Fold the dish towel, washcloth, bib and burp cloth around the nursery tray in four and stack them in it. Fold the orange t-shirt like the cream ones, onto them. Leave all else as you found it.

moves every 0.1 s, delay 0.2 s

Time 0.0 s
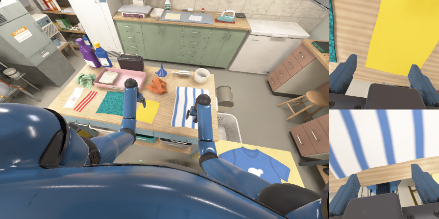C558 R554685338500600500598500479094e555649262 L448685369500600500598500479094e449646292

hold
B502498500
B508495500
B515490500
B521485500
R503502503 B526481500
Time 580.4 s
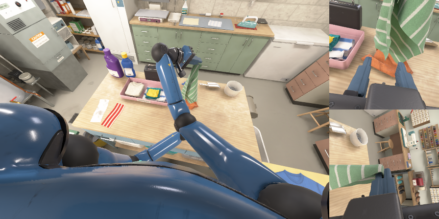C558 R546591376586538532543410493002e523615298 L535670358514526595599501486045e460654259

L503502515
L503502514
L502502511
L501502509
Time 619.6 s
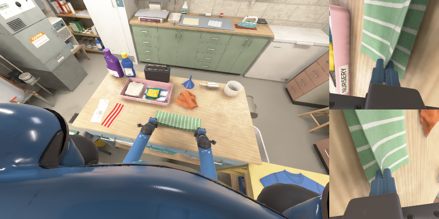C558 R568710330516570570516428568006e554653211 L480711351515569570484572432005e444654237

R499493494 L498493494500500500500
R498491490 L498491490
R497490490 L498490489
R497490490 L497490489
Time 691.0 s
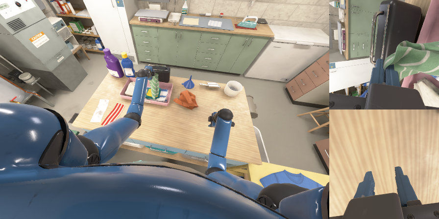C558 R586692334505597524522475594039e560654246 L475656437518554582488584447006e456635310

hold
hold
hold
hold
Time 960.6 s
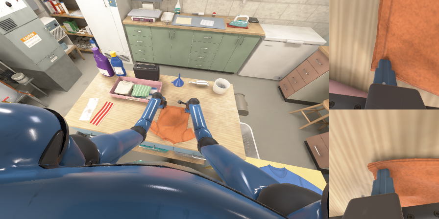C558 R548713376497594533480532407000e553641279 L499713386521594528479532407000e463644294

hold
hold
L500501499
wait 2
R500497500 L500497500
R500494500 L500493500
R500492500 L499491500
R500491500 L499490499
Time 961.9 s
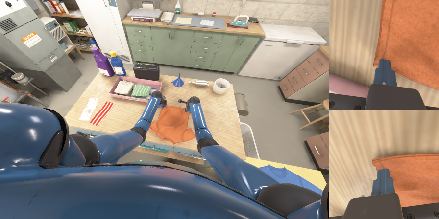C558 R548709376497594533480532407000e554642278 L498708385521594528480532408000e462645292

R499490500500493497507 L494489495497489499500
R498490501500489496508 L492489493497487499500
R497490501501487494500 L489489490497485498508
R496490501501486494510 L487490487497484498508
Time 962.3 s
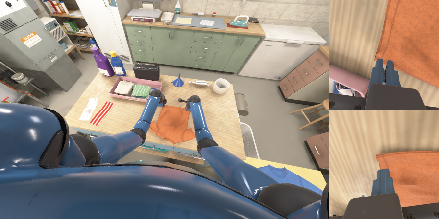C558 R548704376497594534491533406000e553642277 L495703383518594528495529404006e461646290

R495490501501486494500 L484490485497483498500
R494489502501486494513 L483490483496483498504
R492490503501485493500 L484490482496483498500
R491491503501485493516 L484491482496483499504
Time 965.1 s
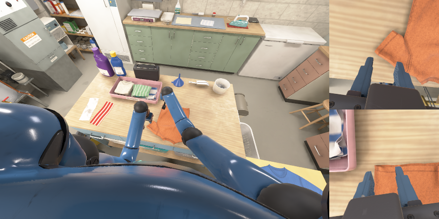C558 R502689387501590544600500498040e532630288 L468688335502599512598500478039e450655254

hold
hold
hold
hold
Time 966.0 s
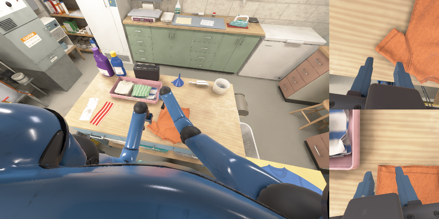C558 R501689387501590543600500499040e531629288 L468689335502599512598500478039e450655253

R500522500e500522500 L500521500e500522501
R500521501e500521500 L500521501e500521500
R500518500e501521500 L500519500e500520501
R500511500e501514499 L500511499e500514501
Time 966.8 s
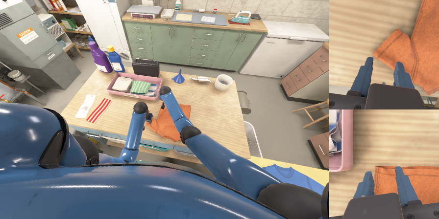C558 R501688388501590543600500499040e531630288 L468688335502599512598500478039e450655254

hold
R499503500 L499504502500503500500
R497506500500500500497 L499508503499506500500
R495508501 L499509504499508500500
R495509501 L498510505499509500500
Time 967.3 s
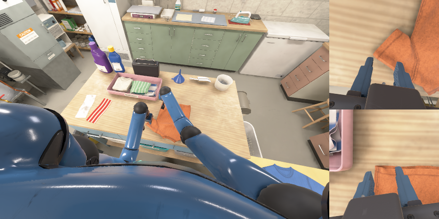C558 R501690388501590543600500499040e531629289 L468690335503599511597500474039e450655254

R496510500500501500500 L498512505500510500500
R496511500500501500497 L499512504500511500500
R497510500 L499511502499511500500
R498509500500501500500 L499510501499509500500
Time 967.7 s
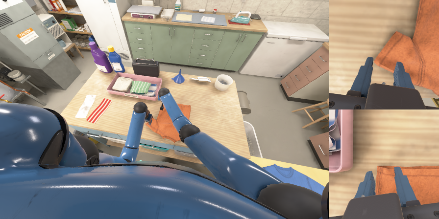C558 R499694388501590543600500498035e529627290 L467695337504599510592500461039e451655255

R499509500 L500510500500505500500
R500509500 L501509500
R500508499 L500508499
R500506500 L500506500500500500500
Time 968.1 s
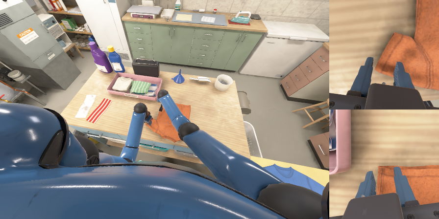C558 R498698388502590543600500497035e528625292 L467700338505600509587500451039e450655255

R500505500 L500505500
R500504500 L500504500
hold
hold
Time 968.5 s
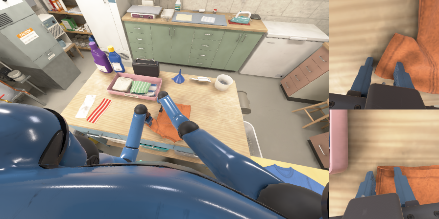C558 R498701388502590543600500497035e528624293 L467702338505599509587500451039e450655255

hold
R500503499500500500494 L500502500500500500495
hold
hold
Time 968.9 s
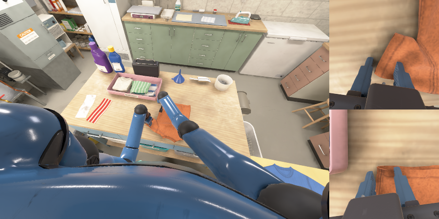C558 R498701388502590544600500497035e528624293 L467702338506599509587499451039e450655255

hold
hold
R500503500
R501503500499500501495 L500502500500500500493
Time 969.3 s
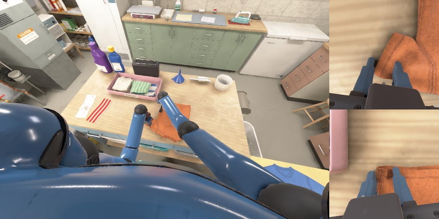C558 R498701388502590544600499497029e528624293 L467702338506599509587499451034e450655255

L501503499
R502503499500500500495 L501502499500500501494
R503503499 L502502499
R503503499500500500494 L502503499500500500494
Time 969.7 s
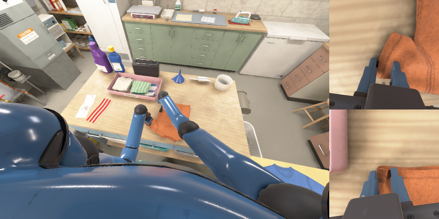C558 R498701388501590544600500497020e528625293 L468702338506599509587499451022e450655255

R504503499 L503502498
R504503500499500500496 L503502498500500500495
R504503500 L503503498
R504503499499500500495 L502503499500500500495
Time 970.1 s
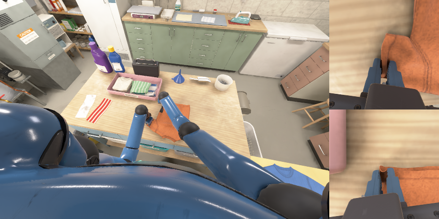C558 R499701388501590544600500497010e529625292 L469702337506599509587499451011e450655255

R504503499500500500495 L503502498500500500495
R504503500 L503502498
R504503499 L503503498
R504503499 L503503498
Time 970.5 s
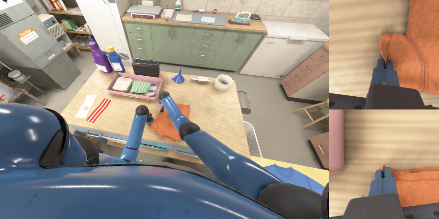C558 R500701388501590544600500497004e530626292 L470702337506599509587499451003e450655254

R503503500499500500490
hold
hold
R502503499
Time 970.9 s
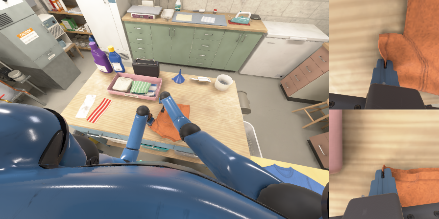C558 R501701388501590544600500497003e530626292 L471702336506599509587500451003e450655254

hold
hold
R502501500500500501500 L501498499500499499500
R503498499500500503500 L502494499500499497500
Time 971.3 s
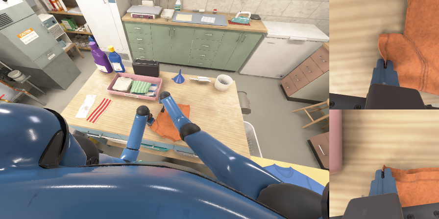C558 R501701388501590544600500497003e530627292 L471702336506599509587500451003e450655254

R503496499501500504500 L503490499500499495500
R502495499501500505500 L504488499501499495500
R502494499501500505500 L506486499501499495500
R503494499501500505500 L506486498501499495500
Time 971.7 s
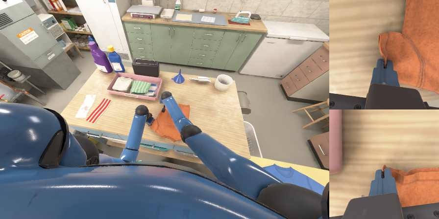C558 R502700387497589545600505497003e533630288 L472699335511599509588495452003e450655252

R503495500501500506500 L507486498502498496500
R503495499500500507500 L509486498502497497500
R503495499500500507500 L511485498502496498500
R504496500500499507500 L513485497503496498500
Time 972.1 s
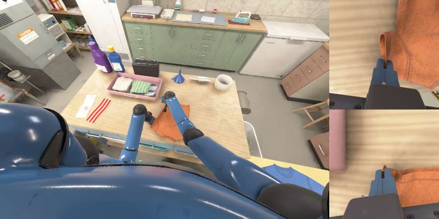C558 R503697387489588545599514497003e536633286 L475693335517598512588490454003e450655252

R504496499501499507500 L515486497503496498500
R504495499501500508500 L516487496503495499500
R505496498500500508500 L517488496503495500500
R505497498500500508500 L518491496502495501500
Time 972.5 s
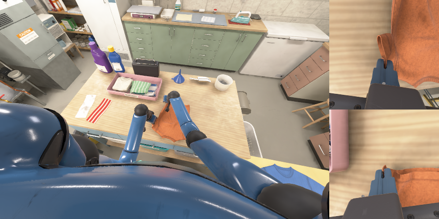C558 R505695387478586546596526498003e540636284 L482685333518597518592490461003e449655250

R505496499500501508500 L519492496502495502500
R505497499499501508500 L519493496502496502500
R506497499500500508500 L520495496502496503500
R506497499500500508500 L520497496501495503500
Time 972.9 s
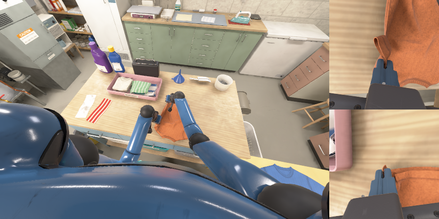C558 R507694387469583546593536497003e544638282 L489682332514596523594494467003e449655251

R506498499499501509500 L520500495500495504500
R505499498499500508500 L519503496500495504500
R506501498500500508500 L519506496499495504500
R506501499500500508500 L518507496499495505500
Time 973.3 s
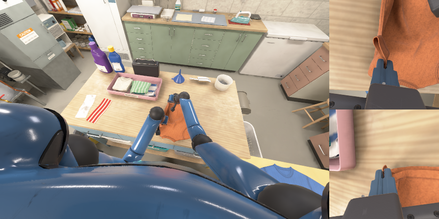C558 R510693386459579545588548496003e547639281 L498681330507597525596500474003e452655255

R506502499499500507500 L516508496499496505500
R505502499499500507500 L515509497498496504500
R505502499500500507500 L513511497498496503500
R505502499500500507500 L511511497497497503500
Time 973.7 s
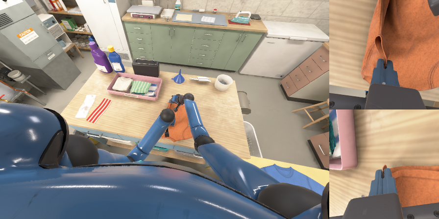C558 R512693385450574545582557496003e550640280 L505685328498597523598507481003e456655260

R505503499500500506500 L510511497497497503500
R505504499500500506500 L509512498497497503500
R503505499499499506500 L508512498498497502500
R503505499499499505500 L507511499498498502500
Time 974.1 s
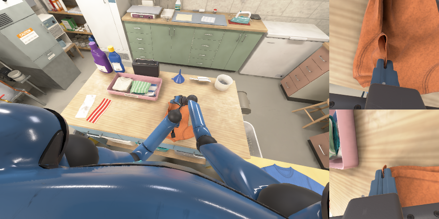C558 R514695385443569545576565496003e553640280 L511690327492598519598511486003e461654263

R503505499500500504500 L505511499498498502500
R503505499500500503500 L504510499498498502500
R502503499500500502500 L502506499
hold
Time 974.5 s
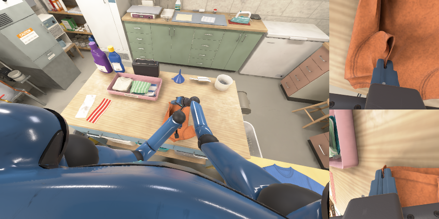C558 R516697385438565544571571496003e554639282 L513695327488598515598514489003e463653265

hold
hold
hold
hold
R499500500
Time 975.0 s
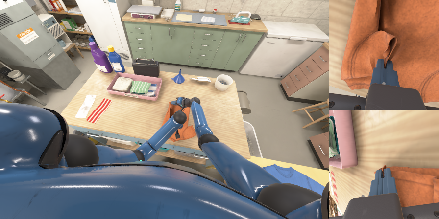C558 R516698385437564544570571496003e555639282 L514696327487598515598514489003e463653265

hold
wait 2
R499499500500500500511 L502500499500500500512
R499498500500500500521 L505500499500500500526
R500497499 L507501499
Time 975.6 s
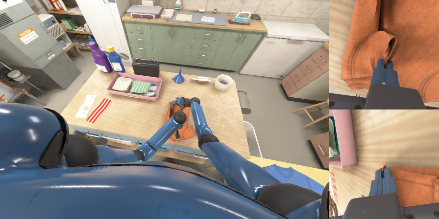C558 R516698385437564544570571496003e554639282 L514696327487598515598514489003e463653265

R500497499500500500526 L508501498500500500537
R501497499 L508500498
R501497499 L508500498
L505500499
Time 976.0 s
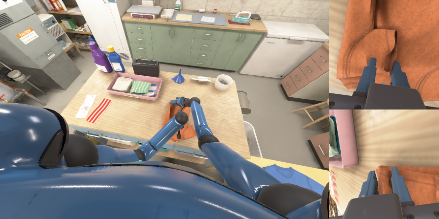C558 R516696384437564544570571496032e554639281 L517697326487598515598515489044e465653266

hold
hold
hold
L499495499
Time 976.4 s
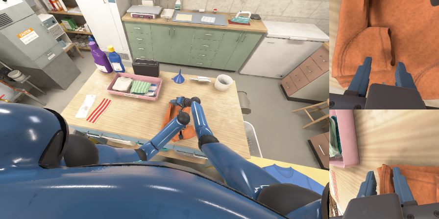C558 R516696384437564544570571496032e554640281 L519697326487598515598514489044e466653266

L499489499
L498487499
L497487499
R500500500499500497500 L496488499500500499500
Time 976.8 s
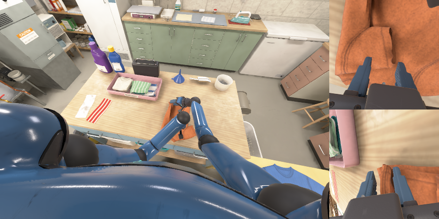C558 R516696384437564544570571496032e554640281 L518693325487598515598514489044e466653266

R500501500498500494500 L495489498501501497500
R499501500498501492500 L491490498503502494500
R499501499498501490503 L487490498504502491497
R500501499497500489500 L482491497504503490500
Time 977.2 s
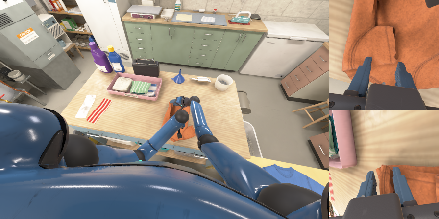C558 R516696384444571542576564493032e553639281 L515688325494598518599508488044e462653264

R500501500497501489504 L478492497505504489500
R501502499497501488500 L476493498505504488500
R502503499497501487507 L476493499505503489500
R502502499496501486500 L479494501504502491500
